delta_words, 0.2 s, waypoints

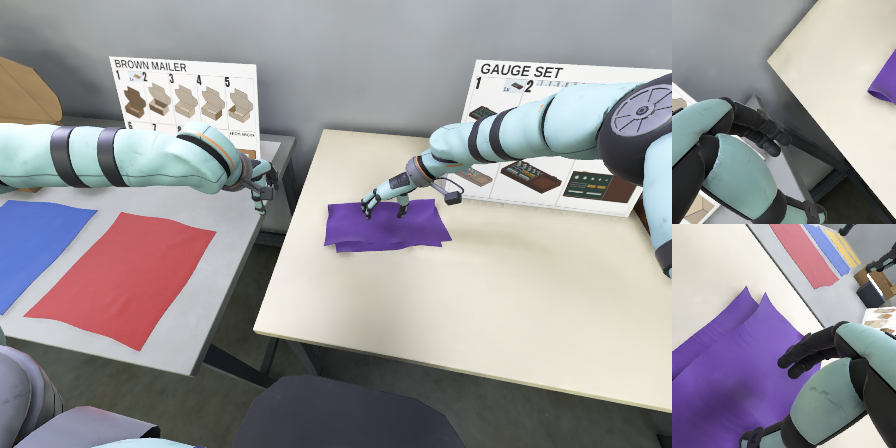R 99 481 384, -6 100 -1, -100 -6 -1, 60, tips 13 3 104, 18 76 106, 3 76 105. L -148 396 365, 0 100 0, -18 0 -98, 56, tips 12 -5 105, 18 -74 105, 3 -73 105. Base. Head 11 46. Camera 515, -2 80 60, 100 3 0

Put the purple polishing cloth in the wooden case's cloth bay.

R left 2 down 12 tipaway 0 open 1t500501500i500500500m500500500 L right 1 open 1t500500500i500500500m500499500 B500500500 E497500
